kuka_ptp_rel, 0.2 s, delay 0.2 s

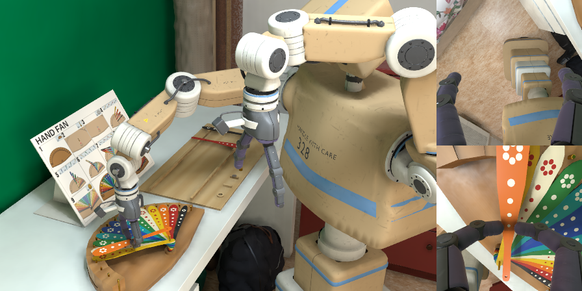R joints 96 10 -119 51 -70 20 -142, 512 -231 801, 1 0 -100, 9 -100 0, 12, tips 0 -15 130, 0 14 130. L joints 165 0 -143 84 -53 77 -107, 373 168 1168, 0 0 -100, 0 -100 0, 126, tips 0 75 146, 0 -74 147. Torso joints 437. Base. Camera 815 900 1678, -39 -80 -46, -90 44 0

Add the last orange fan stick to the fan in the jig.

R: PTP_REL {A1 -0.32, A2 -0.65, A3 0.01, A4 -0.35, A5 0.14, A6 -0.08, A7 0.39}
R: GRIP(0.0)
